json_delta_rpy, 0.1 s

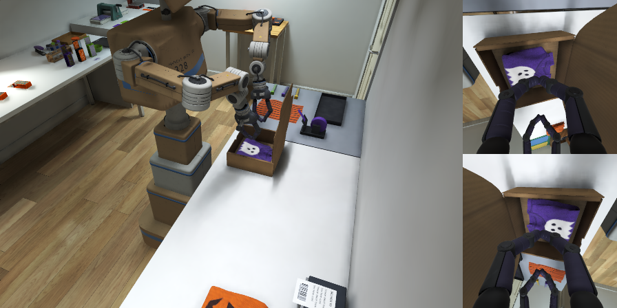R 426 -73 163, 24 21 -95, -97 3 -24, 0, tips 0 -5 145, 0 7 146. L 425 76 163, 24 -21 -95, 97 2 24, 0, tips 0 6 145, 0 -8 146. Base. Camera 734 -1075 947, -29 71 -64, 93 38 0

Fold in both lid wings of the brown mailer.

{"right": {"position": {"x": -6.7, "y": -3.2, "z": 11.8}, "rotation": {"roll": 0.6, "pitch": -0.8, "yaw": -0.1}}, "left": {"position": {"x": -6.0, "y": 3.7, "z": 11.2}, "rotation": {"roll": -0.7, "pitch": -0.4, "yaw": 0.0}}}
